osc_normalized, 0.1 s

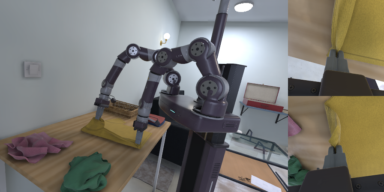R 502 -238 109, 18 24 -95, -56 -77 -30, 4. L 265 -54 47, 7 9 -99, -58 -81 -12, 4. Base. Camera 475 652 463, -27 -94 -19, -96 25 14

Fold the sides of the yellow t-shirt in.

[-0.048, -0.074, -0.027, 0.028, -0.023, -0.001, 0.92, -0.014, -0.019, -0.004, 0.012, -0.008, -0.001, 0.92, 0.000, 0.000, 0.000]
